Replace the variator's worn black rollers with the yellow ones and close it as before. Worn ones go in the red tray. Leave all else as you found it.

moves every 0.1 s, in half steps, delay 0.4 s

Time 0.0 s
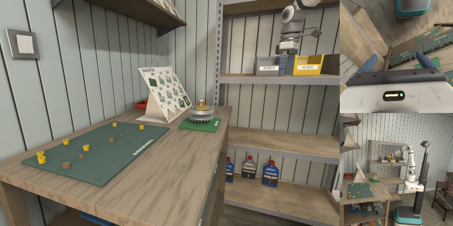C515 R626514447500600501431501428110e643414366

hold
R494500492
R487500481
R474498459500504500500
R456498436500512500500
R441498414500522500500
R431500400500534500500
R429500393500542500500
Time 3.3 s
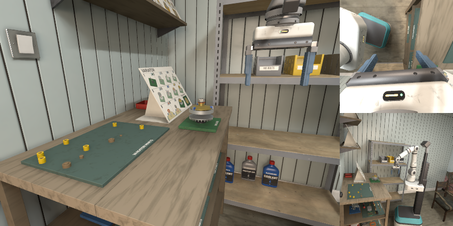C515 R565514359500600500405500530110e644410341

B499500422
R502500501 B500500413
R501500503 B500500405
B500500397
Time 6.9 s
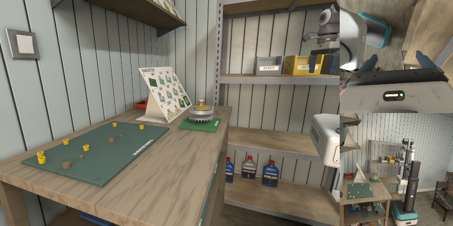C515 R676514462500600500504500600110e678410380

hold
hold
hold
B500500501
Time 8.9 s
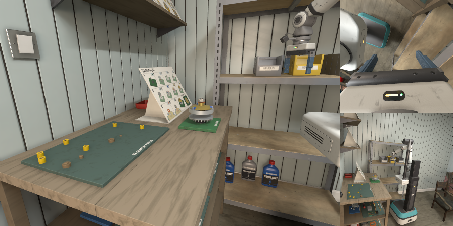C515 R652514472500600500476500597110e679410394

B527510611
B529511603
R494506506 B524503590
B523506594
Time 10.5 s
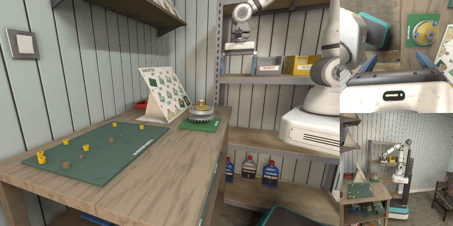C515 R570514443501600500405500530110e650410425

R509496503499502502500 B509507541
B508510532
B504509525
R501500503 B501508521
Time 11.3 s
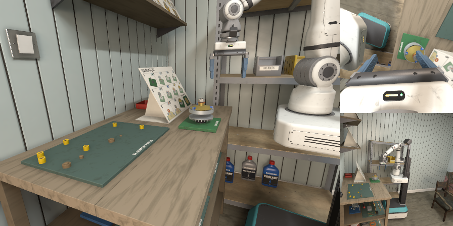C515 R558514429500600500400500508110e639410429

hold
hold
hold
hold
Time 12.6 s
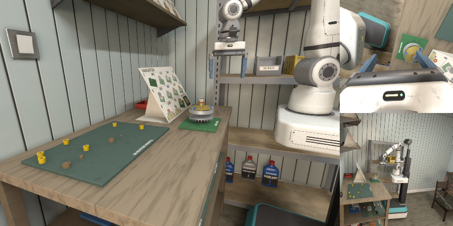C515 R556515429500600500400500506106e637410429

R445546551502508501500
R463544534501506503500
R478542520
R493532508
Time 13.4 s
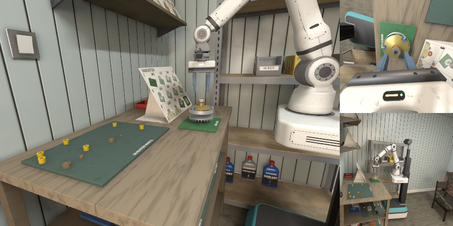C515 R535531449500600500401500517043e608417435

hold
hold
R506512502
R509524505
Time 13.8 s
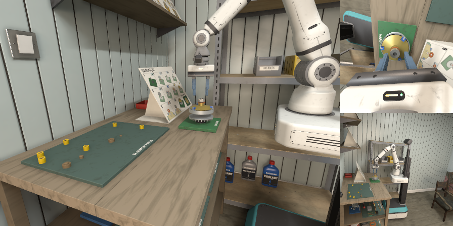C515 R535534449500600500401500517043e606418436

R507528504
R502524501
R501520498
R500514500
hold
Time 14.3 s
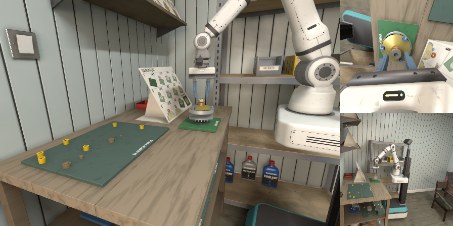C515 R536538450500600500401500517043e605418436

R500502500
R500500500500502500478
hold
hold
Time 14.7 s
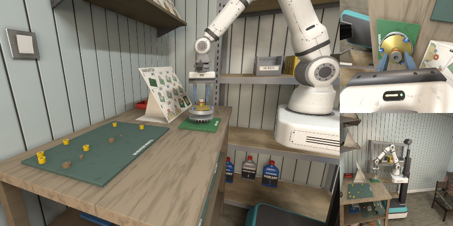C515 R536542450500600500401500517043e602419437

hold
hold
hold
hold
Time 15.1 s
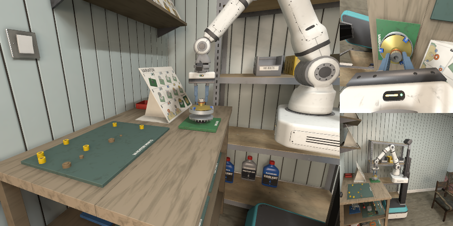C515 R536542450500600500402500518031e602420437

hold
R498498499500450500500
R498498499500400500500
R500498500500380500500
R500498500498378499500
R500498500498378499500
R500498500498380499500
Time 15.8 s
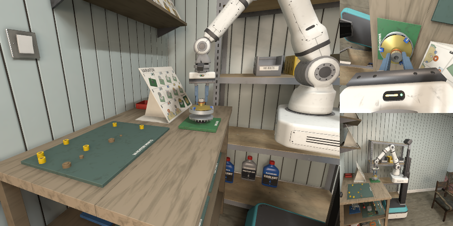C515 R536542450500600500400500505031e602420437

R500498500499380502500
R500498500497380501500
R500498500498380499500
R500498500498380499500
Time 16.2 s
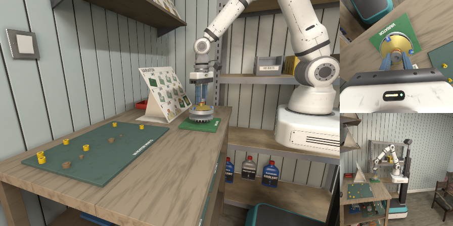C515 R536542449500600500426500433030e602420437

R500498500498380499500
R499498502498380499500
R499498502498380499500
R499498502498380499500
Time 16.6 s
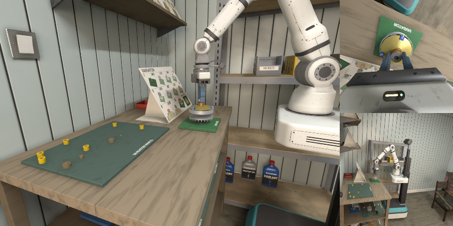C515 R536542449500600500518500402030e602420437

R499498502498380499500
R499498502498380499500
R499498502498382499500
R499498502498382499500
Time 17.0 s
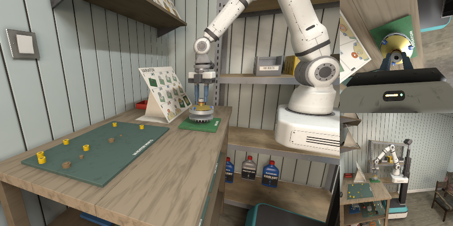C515 R536542449500600500588500453030e602420437

R499498502500380500500
R499498502499388502500
R499498502499430502500
R497498501500474500500
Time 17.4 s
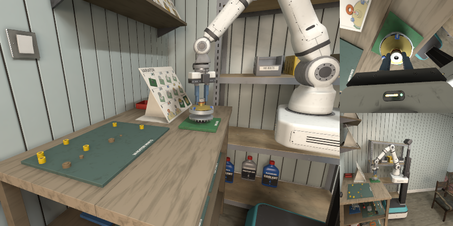C515 R536542449501600500592499539030e602420437

hold
hold
R497498501500502500510
R497498501499502502509
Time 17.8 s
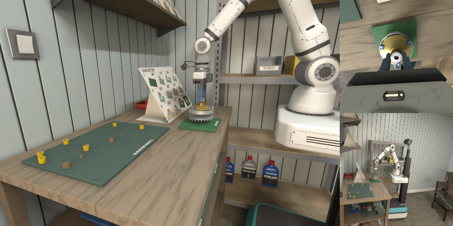C515 R536541449500600500542499591030e602420437

hold
R502500501500500500500
R503500499501508498500
R503500499500550500500
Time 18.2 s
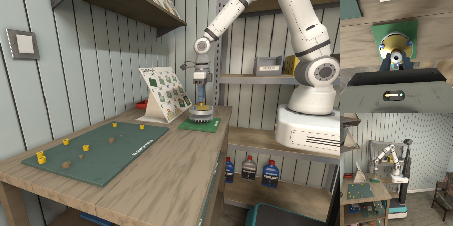C515 R536541449501600500539499592034e602420437

R503500499500594500500
R503500499500616500500
R500500500501620498500
R500500500501620498500
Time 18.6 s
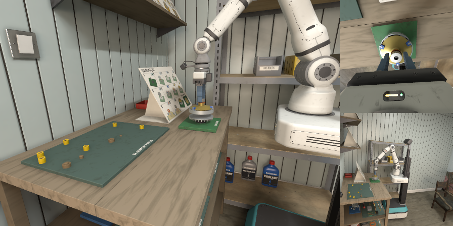C515 R536541450500600500540500592039e602420437

R500500500502620501500
R500500500502620501500
R500498500500620500500
R500500500501620498500
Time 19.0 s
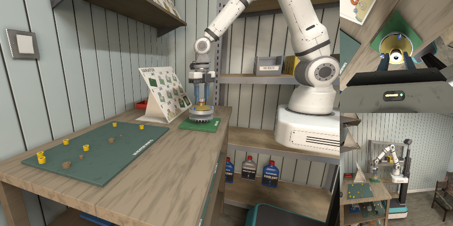C515 R536541449500600500594500535039e602420437

R500500500501618498500
R500500500500618500500
R500498500500620500500
R500500500500620500500
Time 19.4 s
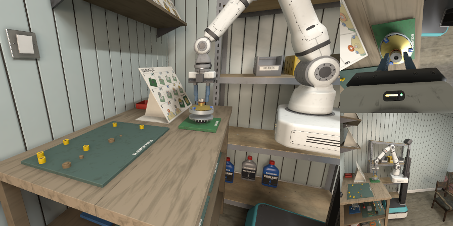C515 R536541449500600500585500448039e603419437

R500500500503620499500
R500500500501620498500
R501500498500620500500
R500500500500620500500
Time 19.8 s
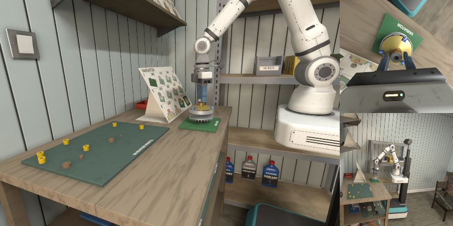C515 R536541449500600499513499401039e602420437

R500498500502620501500
R500498500502620501500
R500500500500620500500
R500500500500620500500
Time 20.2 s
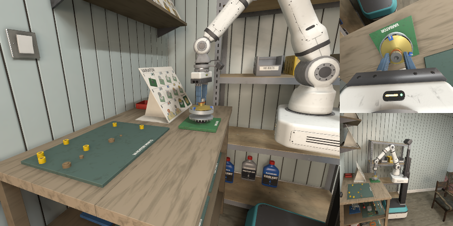C515 R536541449500600500431500428039e602420437

R500500500500620500500
R500500500500620500500
R500500500501620498500
R500500500501620498500
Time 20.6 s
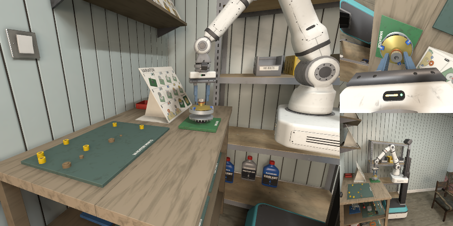C515 R536541449500600500400500498039e603419437

R500500500502610501482
R502498501502570501500
hold
hold
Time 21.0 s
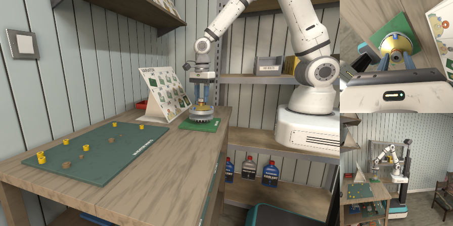C515 R536541449500600500446500584039e602420437

R500500500500500500500
hold
R500500500500492500500
R500500500500450500500
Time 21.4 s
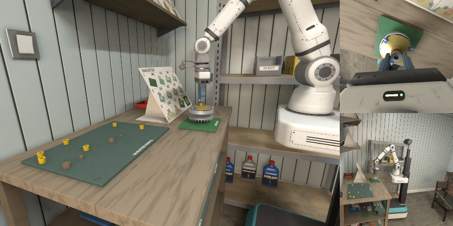C515 R536541449500600500496500600031e602419437

R500500500498406499500
R500500500498384499500
R500500500497380501500
R501500498498380499500
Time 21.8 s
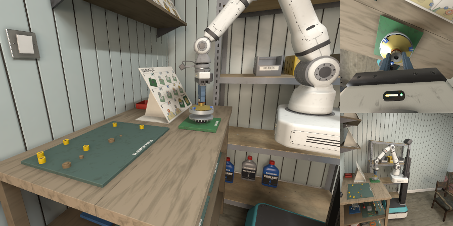C515 R536541449500600500494500600031e602419437

R501500498498380499500
R501500498498380499500
R501500498498380499500
R501500498498380499500
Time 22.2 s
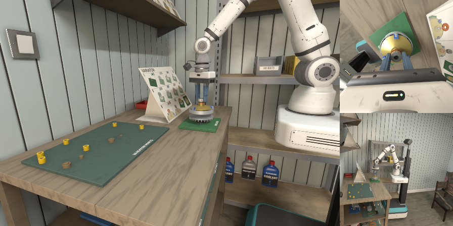C515 R536541450500600500425500566031e603419437

R501500498498380499500
R501500498498380499500
R501500498500380500500
R503500499500380500500
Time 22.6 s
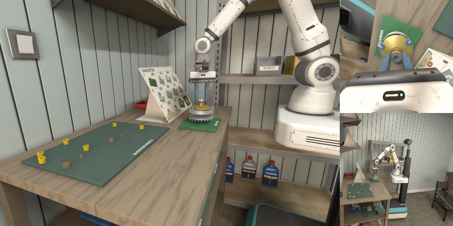C515 R536541450500600500402500482031e603419437

R503500499498380499500
R503500499498380499500
R503500499498380499500
R503500499498380499500
